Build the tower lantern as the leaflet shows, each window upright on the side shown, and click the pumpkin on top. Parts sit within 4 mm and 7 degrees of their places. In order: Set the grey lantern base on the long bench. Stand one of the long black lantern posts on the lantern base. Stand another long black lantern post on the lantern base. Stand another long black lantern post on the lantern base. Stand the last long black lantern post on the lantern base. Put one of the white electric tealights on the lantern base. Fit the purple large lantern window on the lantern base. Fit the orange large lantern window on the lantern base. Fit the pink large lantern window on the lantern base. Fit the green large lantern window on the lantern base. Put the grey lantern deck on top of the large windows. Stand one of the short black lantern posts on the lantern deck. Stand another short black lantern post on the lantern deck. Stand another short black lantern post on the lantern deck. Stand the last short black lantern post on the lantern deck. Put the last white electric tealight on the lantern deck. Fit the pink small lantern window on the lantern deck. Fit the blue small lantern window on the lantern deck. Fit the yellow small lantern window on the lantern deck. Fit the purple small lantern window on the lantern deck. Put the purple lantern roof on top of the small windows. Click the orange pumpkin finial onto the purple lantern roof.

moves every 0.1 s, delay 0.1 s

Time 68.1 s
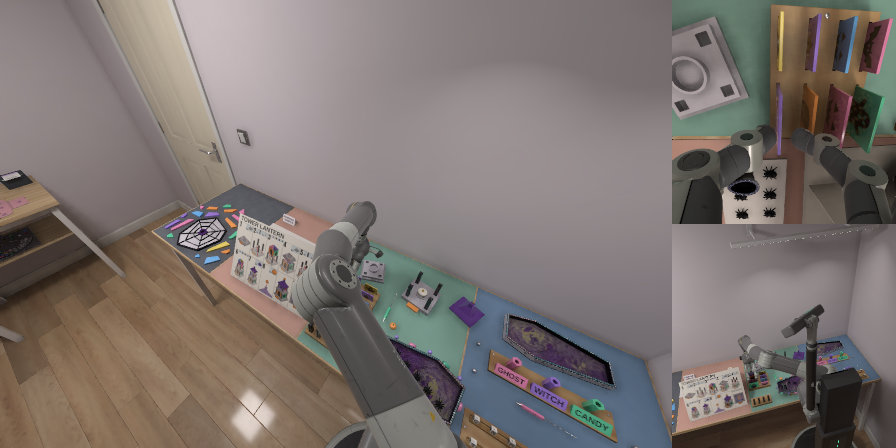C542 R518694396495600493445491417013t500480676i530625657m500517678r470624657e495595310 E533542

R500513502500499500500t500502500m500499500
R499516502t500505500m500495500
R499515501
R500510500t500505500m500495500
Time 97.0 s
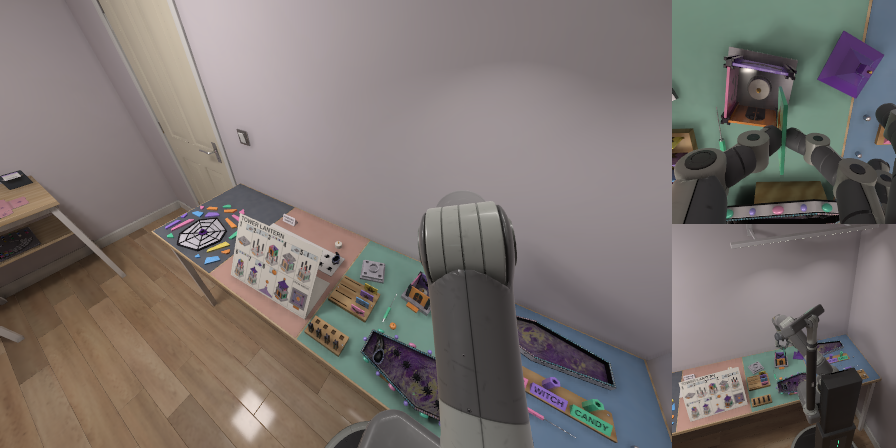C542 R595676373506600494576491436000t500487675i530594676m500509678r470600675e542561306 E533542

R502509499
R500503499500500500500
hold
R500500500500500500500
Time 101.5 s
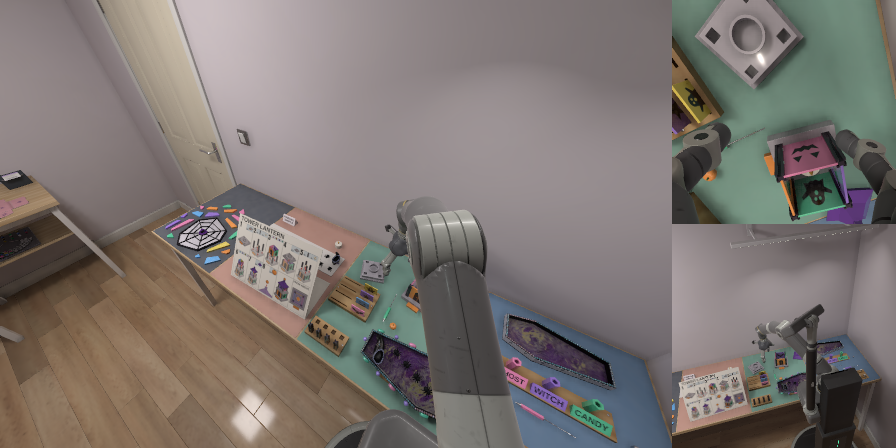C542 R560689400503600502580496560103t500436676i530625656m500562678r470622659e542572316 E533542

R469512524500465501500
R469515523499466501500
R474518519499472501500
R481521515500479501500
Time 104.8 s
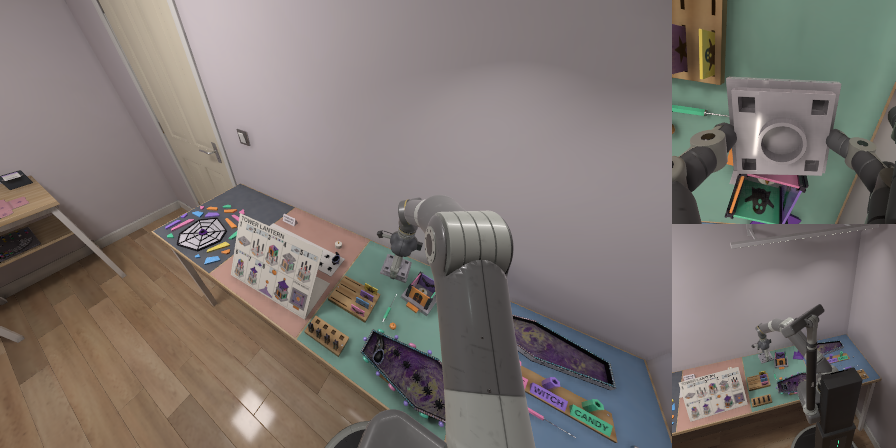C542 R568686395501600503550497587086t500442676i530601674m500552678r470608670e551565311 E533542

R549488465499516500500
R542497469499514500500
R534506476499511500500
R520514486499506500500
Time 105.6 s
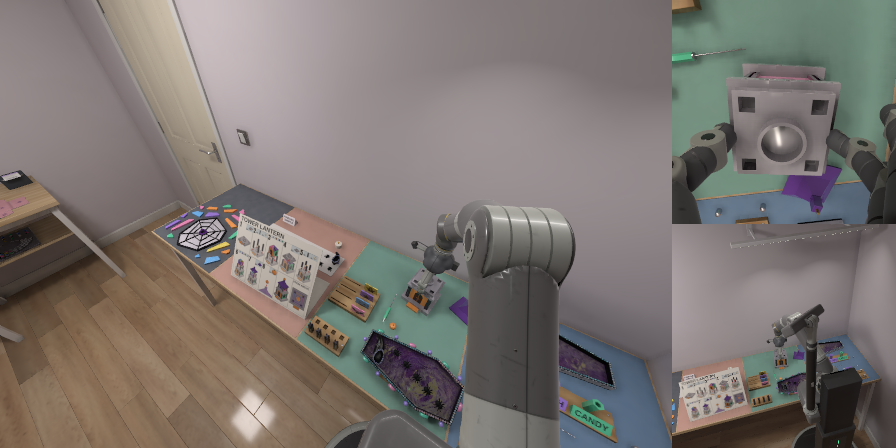C542 R589689381501600502569498573086t500442676i530598676m500552678r470608670e559561306 E533542

hold
hold
R501500500
R502502501499501499500
R501504501
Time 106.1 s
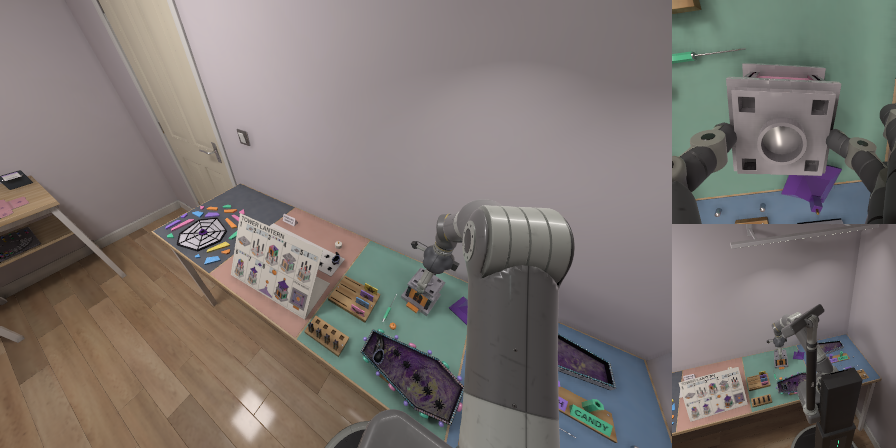C541 R589690381502600501569498572086t500442676i530598676m500552678r470608670e559561307 E533542

R500505500500500500500
R501505499e498502502
R501504499
hold
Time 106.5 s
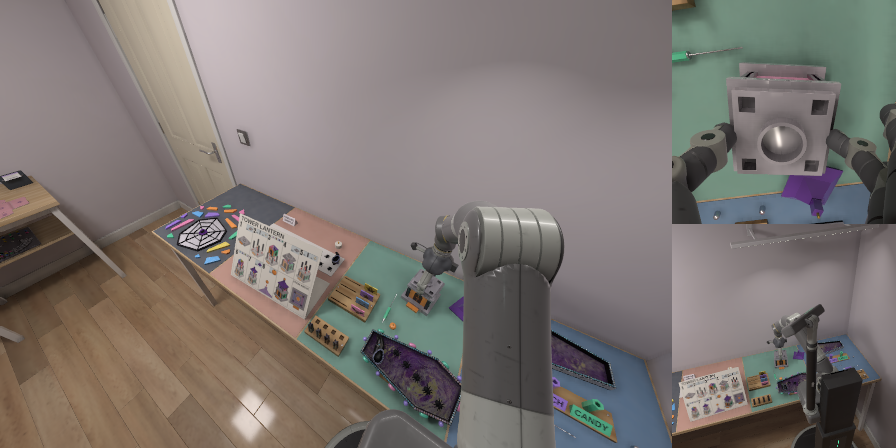C542 R589692381502600501569498572086t500442676i530598676m500552678r470608670e558563308 E533542

hold
R500500499
hold
hold
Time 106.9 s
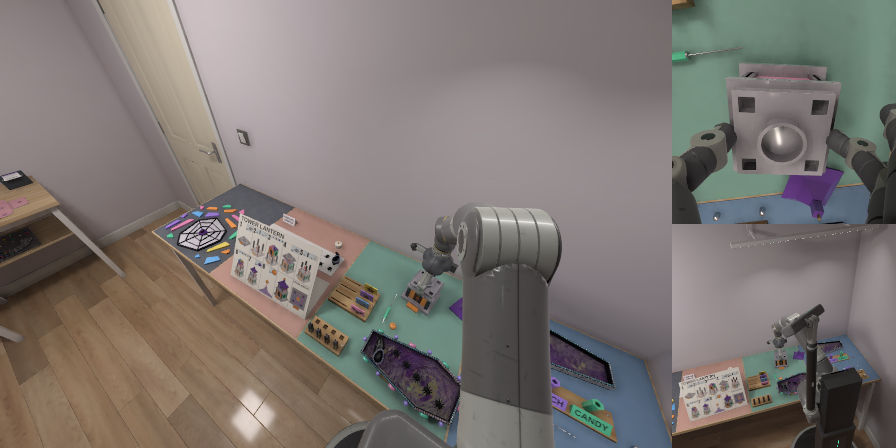C542 R589692381502600501569498572086t500442676i530598676m500552678r470608670e558563308 E533542

hold
hold
R501501500
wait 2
R500502500t500513499m500482498
Rt500504500m500494500
Rt500499500m500501500
R500501500t500498500m500502500
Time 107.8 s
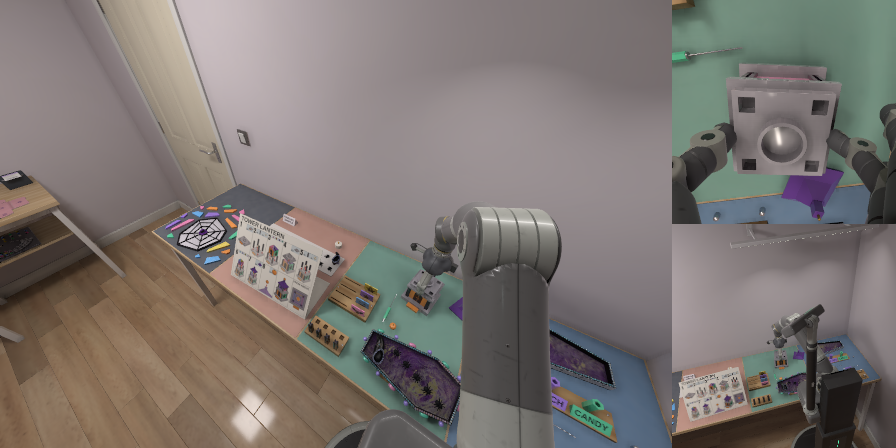C541 R589693381502600501569498572090t500441676i530598676m500554678r470608670e558563308 E533542

R500500500t500497500m500503500
Rt500496500m500504500
R500499500t500487500i500513492m500514500r500508494
R500497500t500485500i500520487r500512491
R500489499t500491500i500520487m500509500
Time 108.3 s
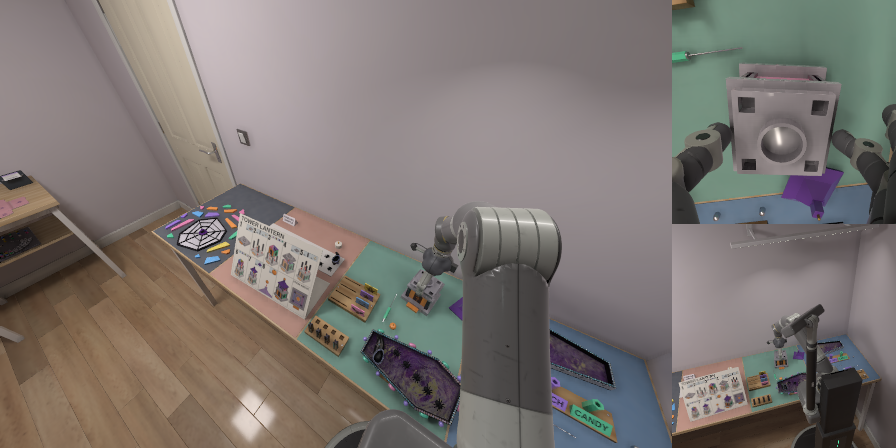C542 R589692381502600501569498572110t500431676i530607670m500564678r470614666e558562308 E533542

R497482498t500511500i500517487m500495500r500511491
R484480493500499500500t500520500m500489500
R470481488500498500500t500517500m500489500
R455486483500498500500t500508500m500489500r500502498
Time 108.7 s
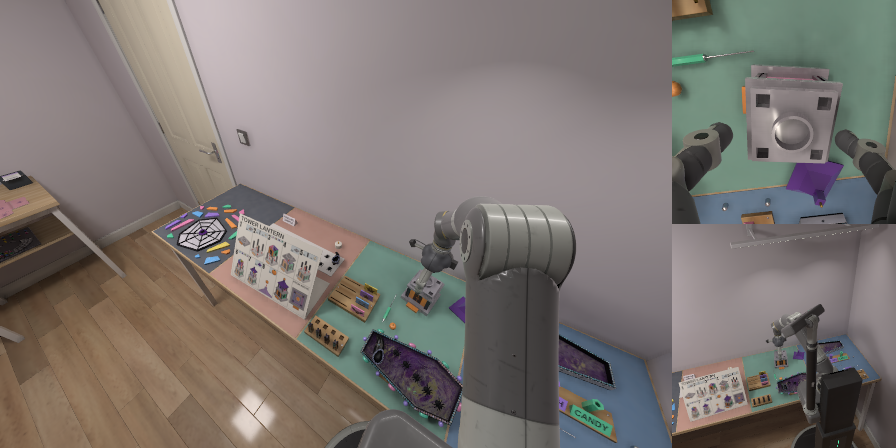C542 R582684378502600502568498573091t500443676i530621661m500558678r470624658e554556302 E533542

R447491479500497500500t500501500i500504496m500488500
R444495478500497499500t500501500m500488500
R443498478500497499500t500504500m500488500
R443500477500497500500t500508500m500488500
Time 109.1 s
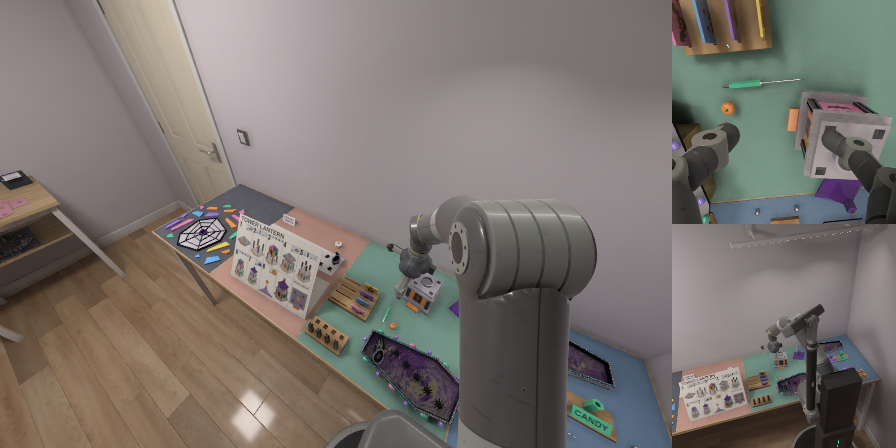C542 R558681368503600503565496576076t500445676i530620661m500545678r470622659e543548292 E533542

R443501477500497500500t500511500m500488500
R443502477500497500500t500511500m500488500
R443503477500497500500t500512500m500487500
R444504478500497500500t500512500m500488500
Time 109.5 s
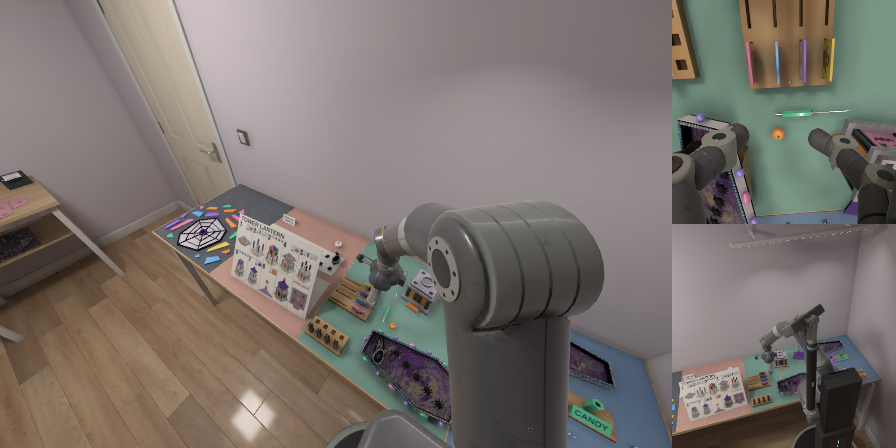C542 R532682358503600504561495579051t500457676i530620661m500531678r470622659e534544284 E533542

R444505478499497501500t500512500m500494500
R444505478500497501500t500513500m500496500
R444506478500497500500t500506499m500498499
R444509477500497500500t500504499i500503497m500492498r500502498
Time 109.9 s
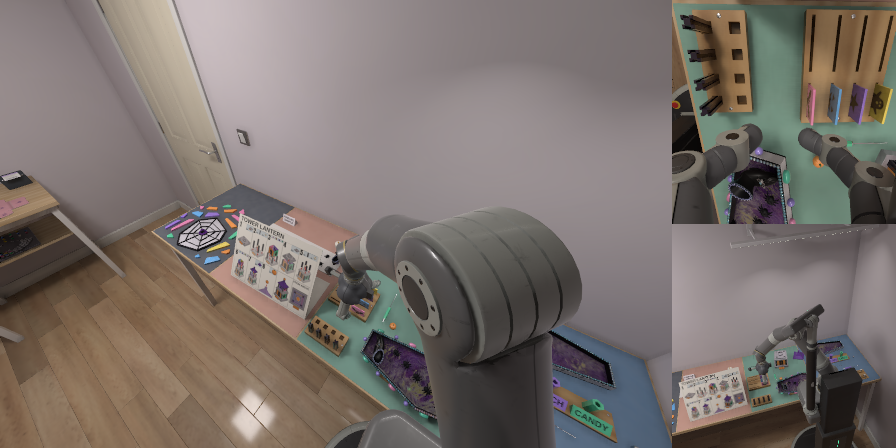C541 R507685348503600504557495582031t500469676i530620661m500524678r470622659e525544280 E533542

R445512478t500504500i500505496m500499500r500503497
R453516481500498500500t500504499i500504496m500495499r500502498
R463519485500498500500t500510497i500501499m500489496r500499500
R478519491t500501500i500504496m500501500r500503497
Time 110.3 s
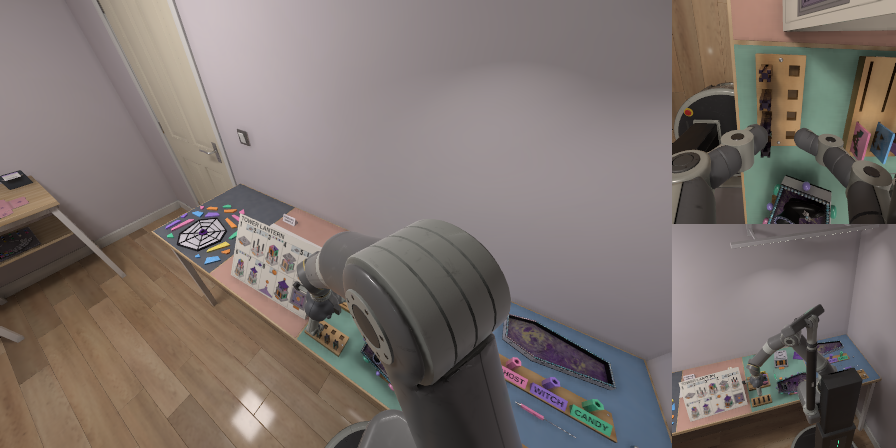C541 R486692339504600504555495583020t500474675i530620661m500517677r470620661e514548280 E533542

R492517497500499501500t500502501i500503497m500505502r500505496
R499510499i500503497
Rt500500501i500503497m500505501r500505496
Ri500506494r500502498
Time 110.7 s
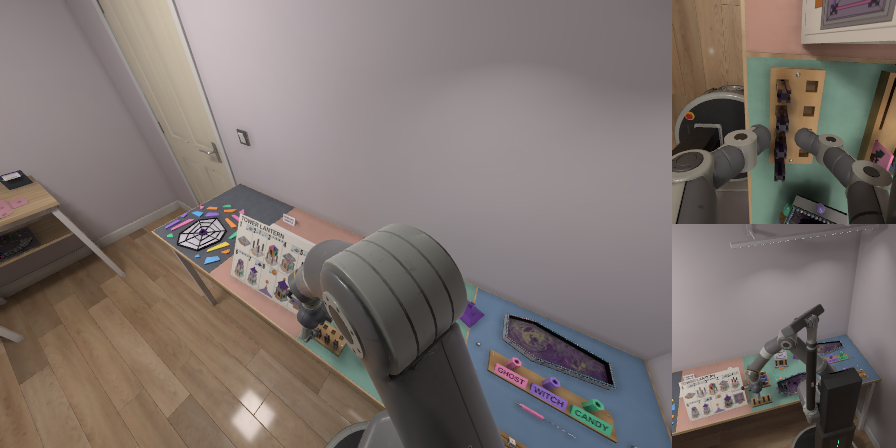C542 R484696338503600504554495584023t500475676i530617663m500522678r470624657e511550281 E533542

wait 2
Rr500502498
Rr500503497
R500499501
hold
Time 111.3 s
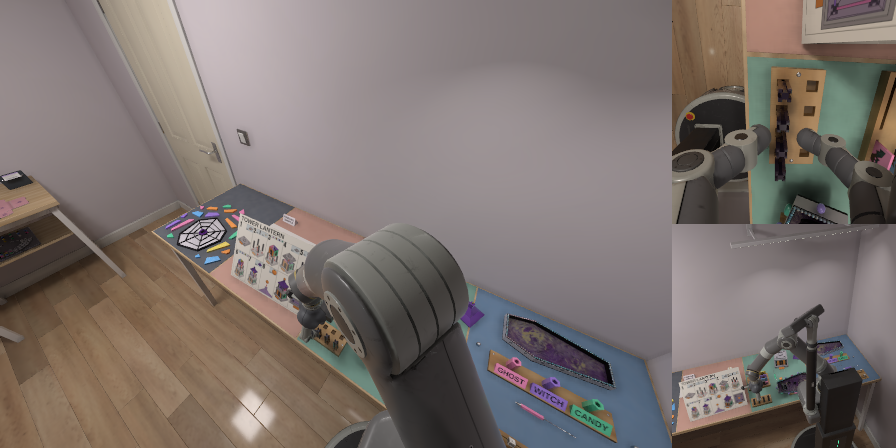C542 R484696338503600504554495584024t500475676i530619662m500523678r470622659e511550282 E533542

R501500500
hold
hold
R500508500501500500500
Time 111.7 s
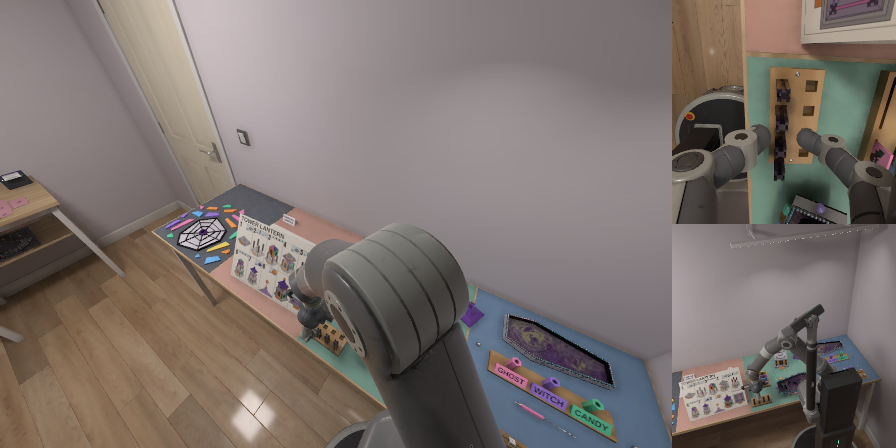C542 R484696339503600504554495584024t500475676i530619662m500523678r470622659e512550282 E533542

R500517500t500505500m500496500r500503498
R500518499m500495500
R500515500t500505500
R500509500t500505500m500495500
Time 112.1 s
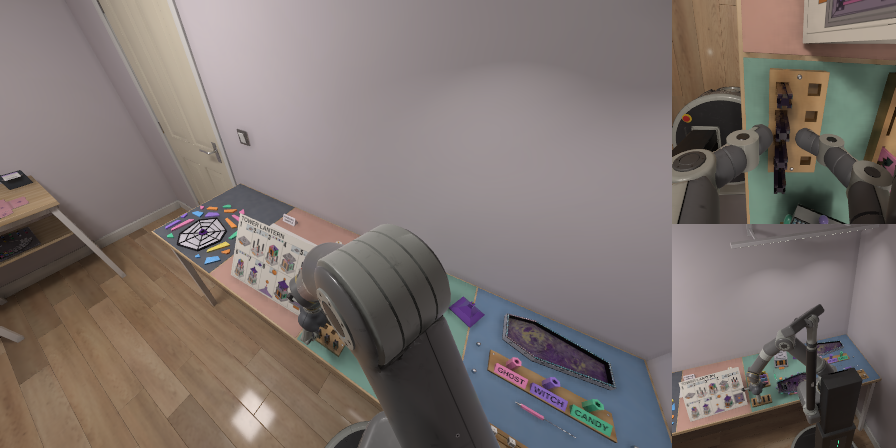C542 R484703338503600505554494584018t500479676i530619662m500520678r470624658e509554285 E533542

R500503500t500505500m500495500
R500501500t500505500m500495500
Rt500501500m500499500
Rt500504498i500504496m500493497r500497502
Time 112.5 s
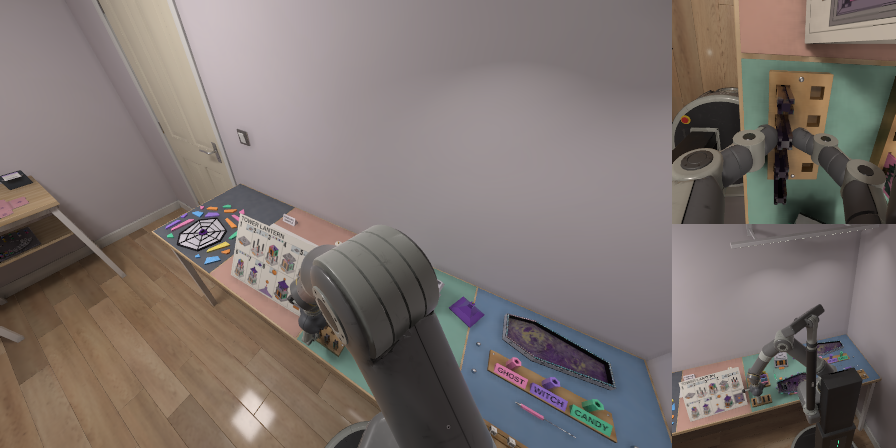C541 R484704339503600505554494584011t500482676i530619662m500516679r470625657e508554286 E533542

R500498500t500508496i500501500m500486494r500493506
R501487499t500511495i500496503m500482492r500493506
R503475501500501500500i500494505m500483493r500492506
R513466507500506500500t500511496i500492506m500483493r500492506
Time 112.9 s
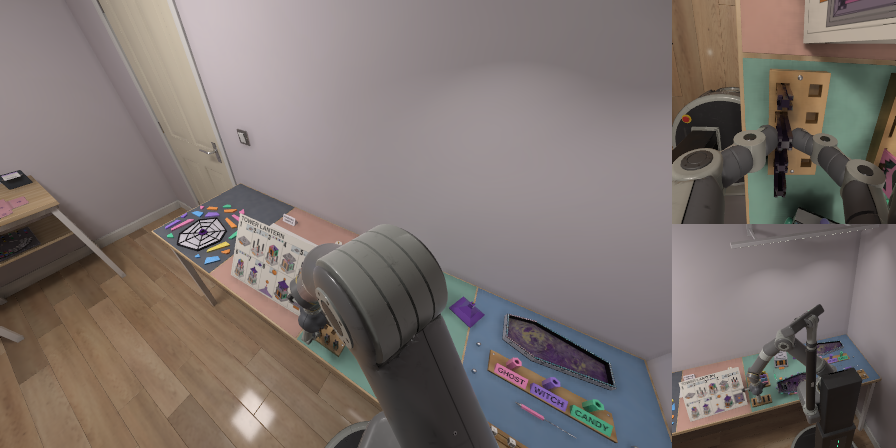C542 R485699339503600505555494583008t500484675i530616665m500515678r470617663e511551283 E533542

R526463514500512500500i500492505r500492506
R540467521500519500500i500494504r500492505
R550473525499524500500i500494503r500492505
R554479528499526500500i500493504r500492505
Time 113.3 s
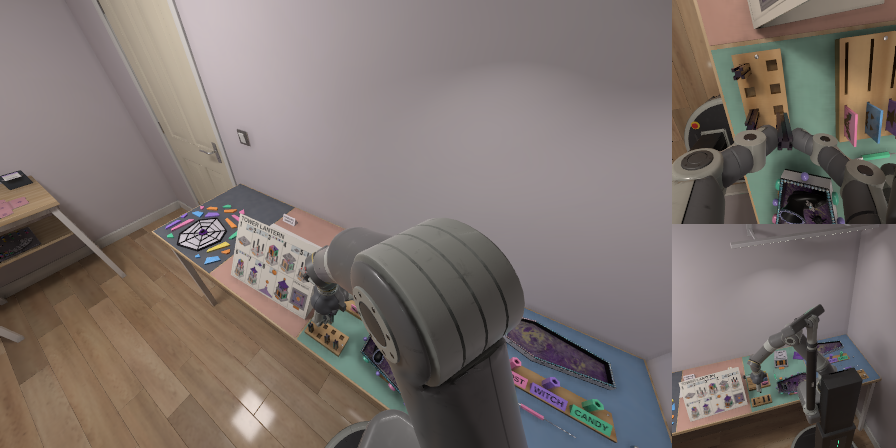C541 R501684347504600504575495565008t500484675i530607670m500515678r470607669e520545279 E533542

R556482529500526500500r500492505e511500505
R556485529500526499500i500493504r500492504e509502509
R556487529500527499500r500493503e510505514
R557490530500527499500
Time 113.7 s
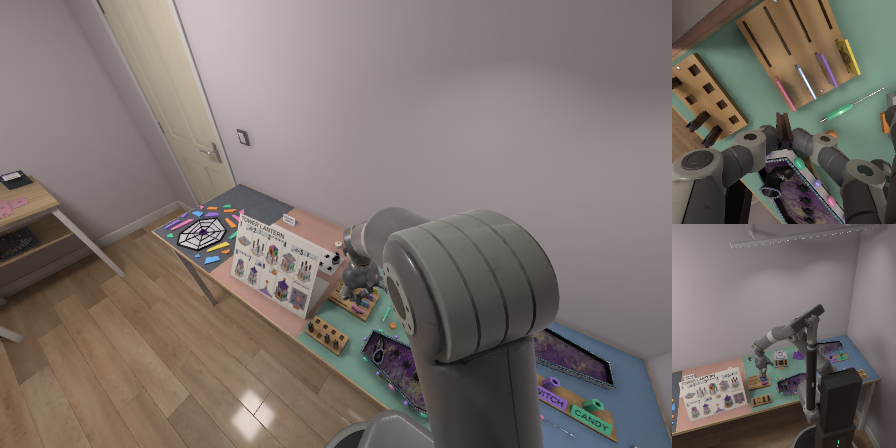C541 R526677360505600502595495529008t500484675i530600675m500515678r470598675e526545283 E533542

R557490530500527500500i500498501r500496502
R557490529500527500500
R557492529500526499500
R557493529501527499500
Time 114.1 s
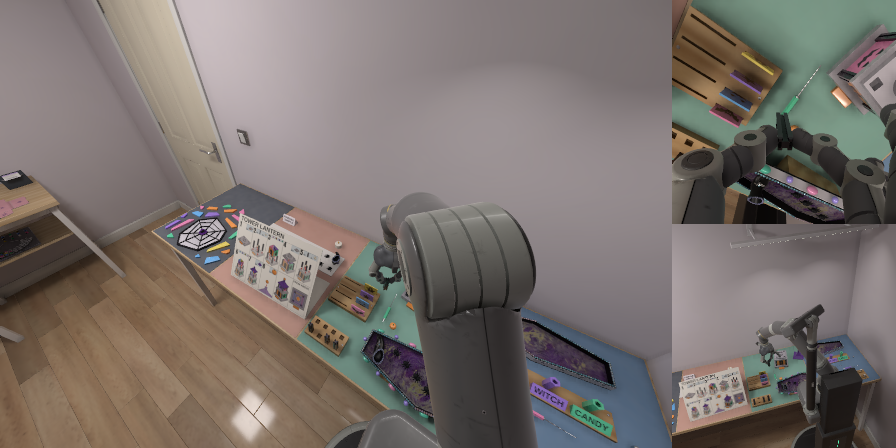C541 R551673374505600499599495488008t500484675i530598675m500515678r470595676e530551293 E533542

R557494529501527500500
R558496529500527500500
R557499530500526499500
R550504527501523499500
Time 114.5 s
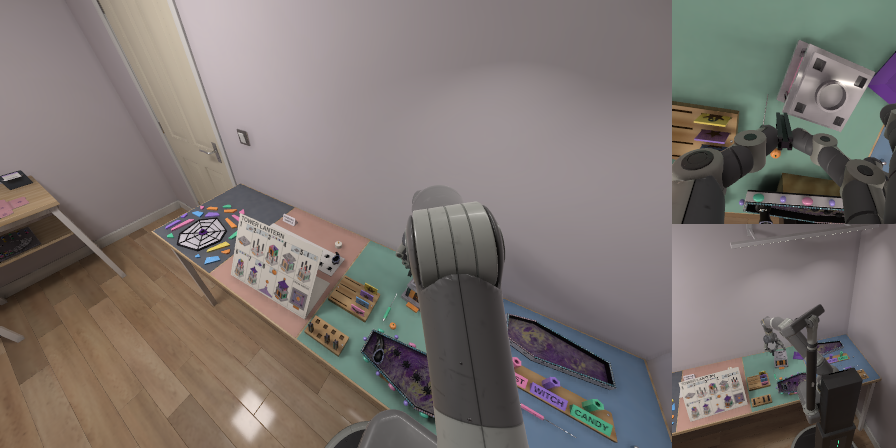C542 R577671387504600496585494448008t500484675i530598675m500515678r470594677e538561307 E533542

R542509521501520500500
R526514513501513500500
R512515506501505499500
R502509502501501499500
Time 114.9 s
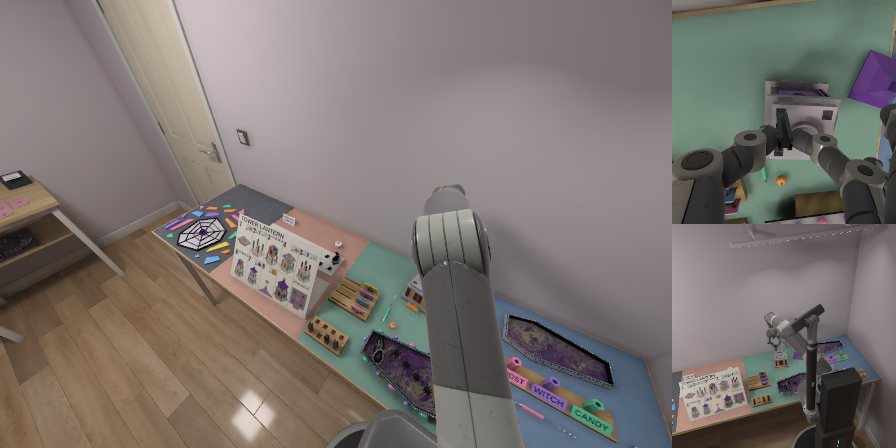C542 R589677393504600496573494432008t500484675i530598675m500515678r470594677e544571315 E533542

hold
hold
R500500499
hold
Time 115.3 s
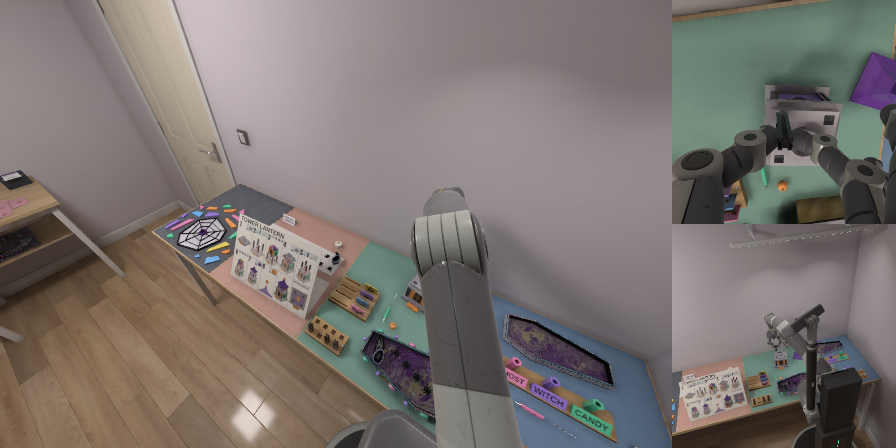C542 R589677393504600496573494432008t500484675i530598675m500515678r470594677e544571315 E533542

R499501499
R498503497499499499500
R497503497
R498503499
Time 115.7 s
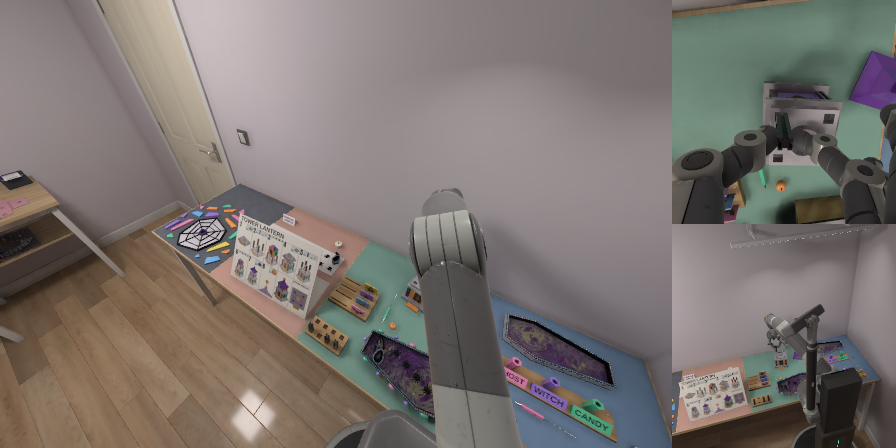C542 R589678392505600495573493432008t500484675i530598675m500515678r470594677e543571315 E533542

R500502500
R501502500
R501503500
R500504500
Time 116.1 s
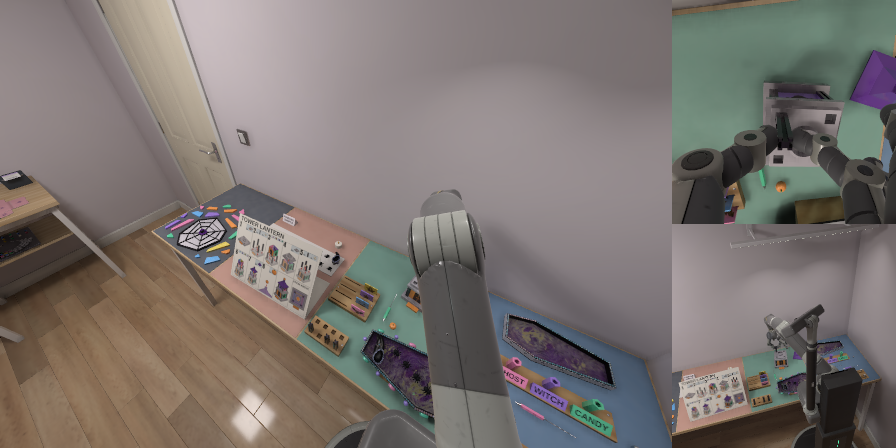C542 R589679393505600495573493432008t500484675i530598675m500515678r470594677e543571315 E533542

R500505500
R500505499
R500504499
R500502500
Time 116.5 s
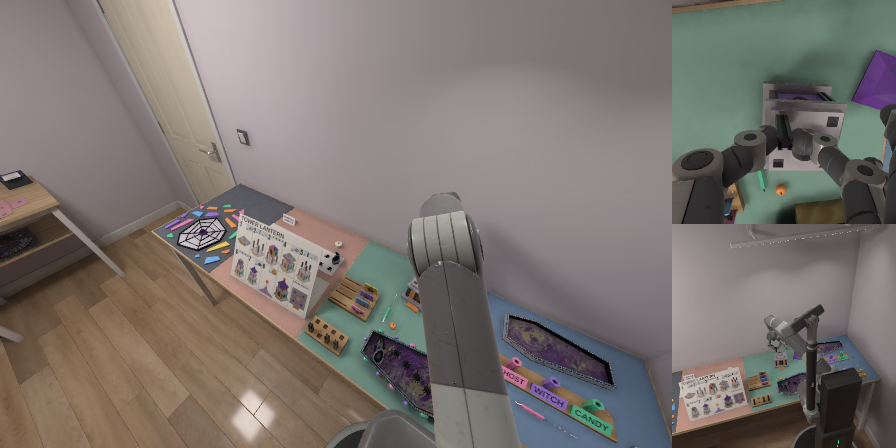C542 R589682392505600495573493432008t500484675i530598675m500515678r470594677e543572316 E533542

R500501500
hold
hold
R500500500t500507498i500499500m500488496
Rt500502499i500499500m500497499
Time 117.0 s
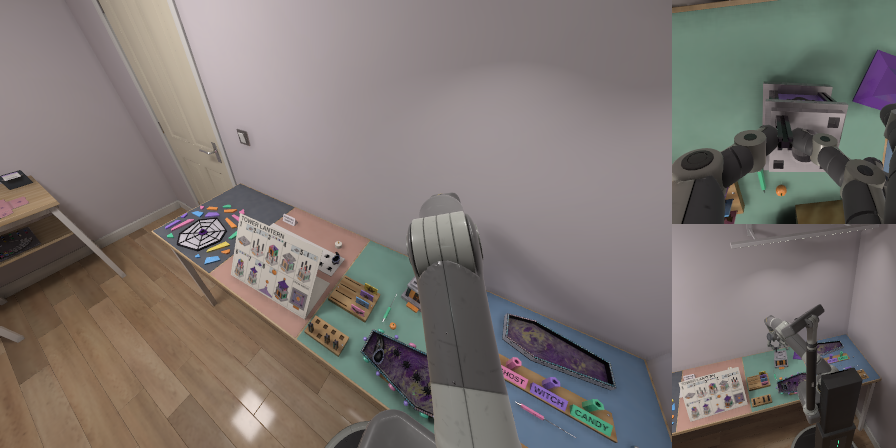C542 R589682392505600495573493432008t500484676i530598675m500515678r470594677e543572316 E533542

Rt500499500i500501500m500501500
Rt500498500i500501500m500502500
R500499500t500496500m500503500
Rt500494500i500503498m500505500r500504498
R500499500t500494500i500514492m500505500r500516491
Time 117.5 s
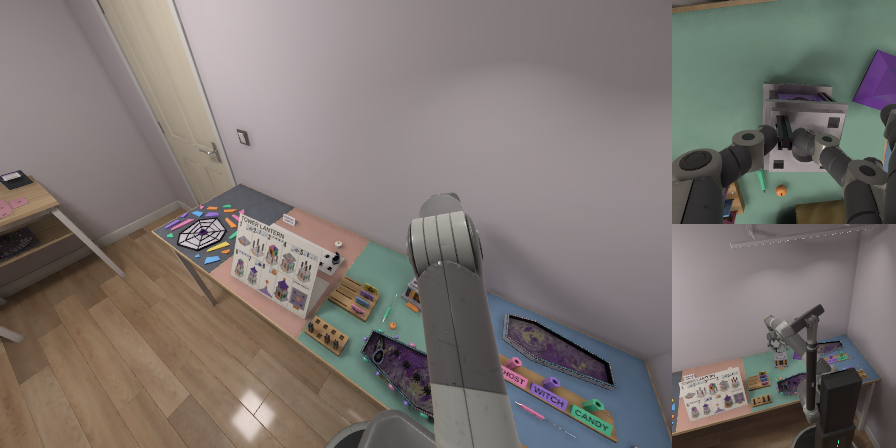C542 R589682392505600495573493432014t500481676i530598675m500518678r470594677e543572316 E533542

R500497500i500520487r500517491
R500488500i500519487r500516490
R499480499i500511491r500515490
R492478495i500509493r500513490
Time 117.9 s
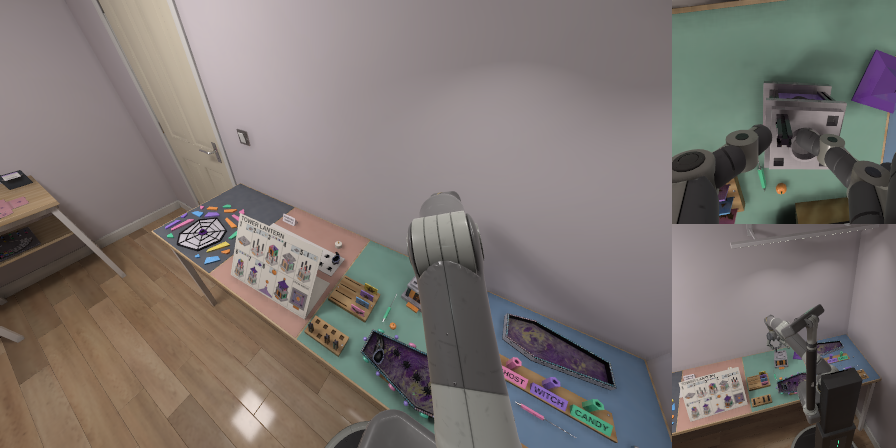C542 R588678392505600496573493432023t500476676i530616664m500522678r470612667e543570314 E533542

R482481491500499500500i500505496r500510492
R465487485i500505496
R451493480500498500500i500503497r500505496
R445499477500497500500
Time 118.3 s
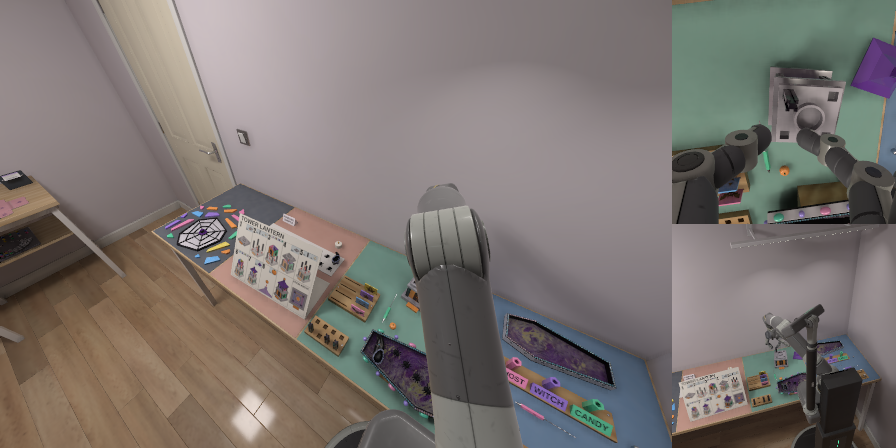C542 R577671387505600496574494433024t500476676i530623659m500523678r470620661e534561306 E533542

R444503475499497501500
R444505475499498501500r500501499
R444506476500498500500
R444507476500497500500
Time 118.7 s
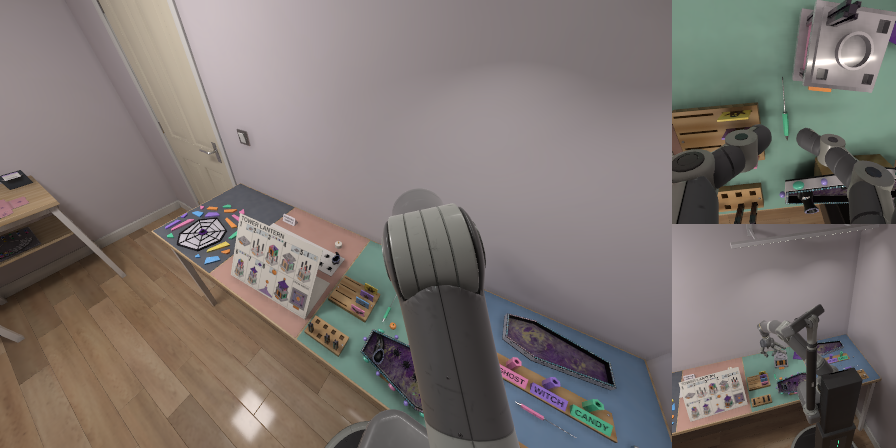C542 R552673376505600497577494436024t500476676i530624657m500523678r470625657e524554295 E533542

R444508476499497500500
R445508476499498501500
R445509476500498501500
R445510476500497500500e477498482
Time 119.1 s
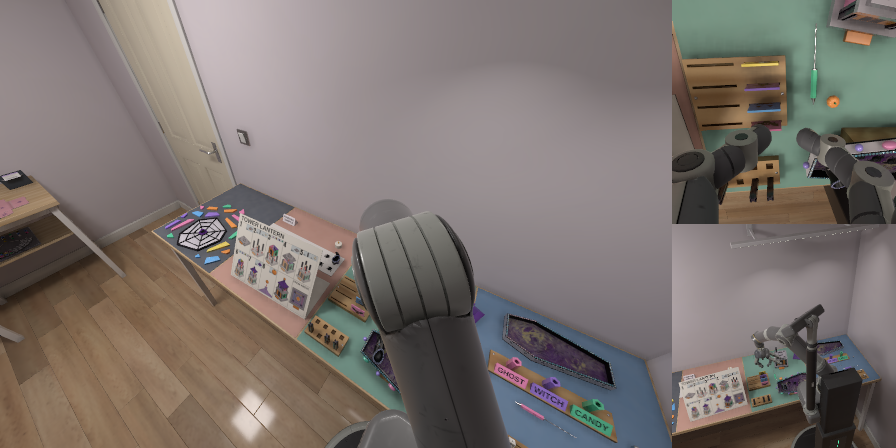C542 R527676366505600497579494439024t500475676i530624657m500523678r470625657e515551286 E533542

R444511476500497500500e476501483
R444512476500498501500
R446513476500498501500
R446515476500497501500
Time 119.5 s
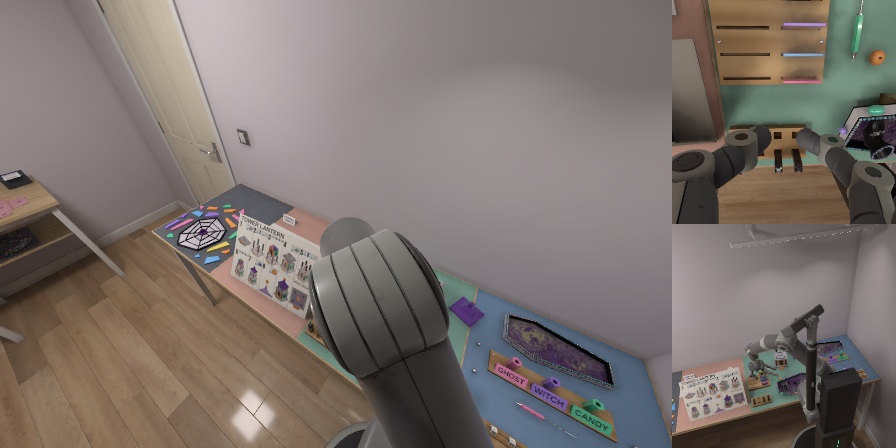C542 R502681355505600497581495442024t500475676i530624657m500523678r470625657e505552278 E533542

R447517477500497500500
R453520480500498500500
R463522484500498501500
R479521491
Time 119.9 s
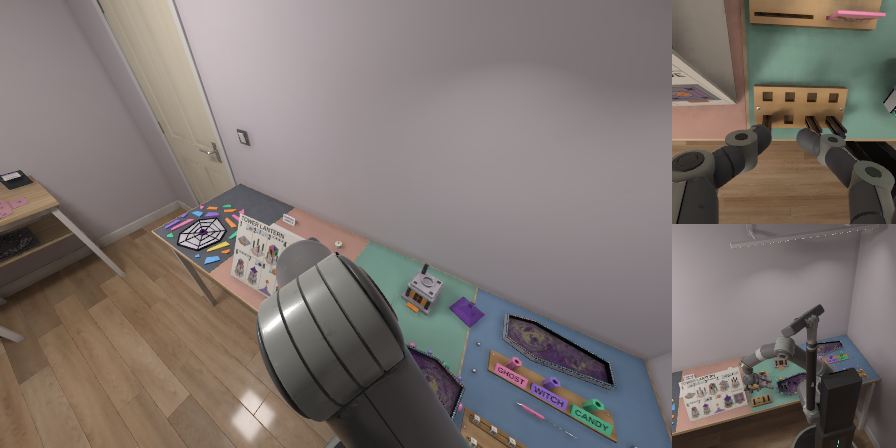C541 R480690345505600498583495445024t500475676i530624657m500523678r470625657e495556275 E533542

R492518496
R499510499
R501503500
hold
